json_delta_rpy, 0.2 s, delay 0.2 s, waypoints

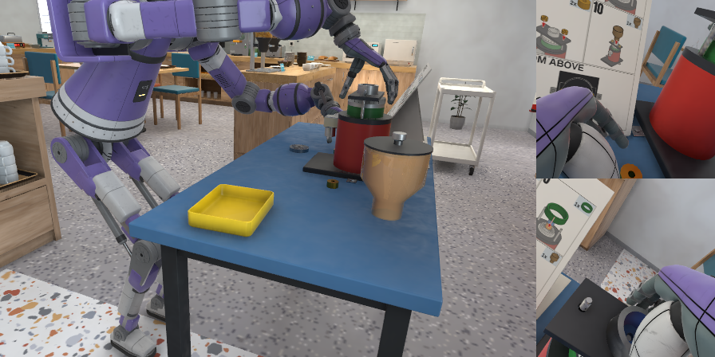R 671 95 936, 0 0 -100, 100 7 0, 96, tips 15 -12 123, 21 105 124, 4 107 125, -12 107 121. L 583 239 778, 5 -80 -59, -100 -6 0, 28, tips 15 -17 124, 15 -76 125, 7 -44 71, -10 -40 64. Base. Camera 844 -873 1057, -38 86 -34, 91 42 4

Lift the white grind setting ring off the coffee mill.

{"right": {"position": {"x": 0.1, "y": 0.1, "z": 1.6}, "thumb": {"thumb_x": 0.0, "thumb_y": -0.1, "thumb_z": 0.1}, "index": {"index_x": 0.1, "index_y": 0.2, "index_z": -0.1}, "middle": {"middle_x": -0.1, "middle_y": 0.1, "middle_z": 0.5}, "ring": {"ring_x": 0.1, "ring_y": 0.2, "ring_z": -0.1}}, "left": {"position": {"x": -10.1, "y": 13.1, "z": 79.7}, "rotation": {"roll": 13.2, "pitch": 0.0, "yaw": -2.9}, "grip": 0.30, "thumb": {"thumb_x": 0.3, "thumb_y": 0.2, "thumb_z": 0.0}, "index": {"index_x": -0.6, "index_y": -0.6, "index_z": 0.0}, "middle": {"middle_x": 0.0, "middle_y": 0.3, "middle_z": 3.3}, "ring": {"ring_x": 0.0, "ring_y": -0.3, "ring_z": 1.3}}, "base": {"forward": 0.4, "left": 0.2, "turn_left": 0.0}}
